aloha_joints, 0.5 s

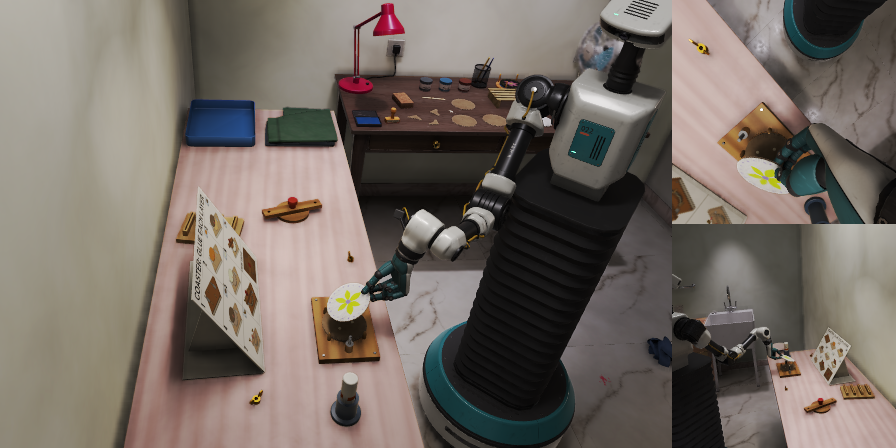R joints 38 -4 71 -16 -91 -144, 616 -286 125, 69 -50 -53, -42 32 -85, 0, tips 15 41 123, 24 52 125, 6 53 125, -11 43 56, -22 42 51. Torso joints 374. Base. Camera 1497 177 1079, -67 -43 -61, -59 80 8
[0.671, -0.074, 1.236, -0.279, -1.584, -2.521, 0.00, 0.015, 0.041, 0.123, 0.024, 0.052, 0.125, 0.006, 0.053, 0.125, -0.011, 0.043, 0.056, -0.022, 0.042, 0.051, 0.374, 0.000, 0.000, 0.000]

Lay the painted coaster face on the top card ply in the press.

[0.693, -0.054, 1.135, -0.243, -1.529, -2.505, 0.00, 0.019, 0.079, 0.100, 0.019, 0.033, 0.114, 0.005, 0.032, 0.111, -0.011, 0.044, 0.055, -0.021, 0.041, 0.052, 0.374, 0.000, 0.000, 0.000]
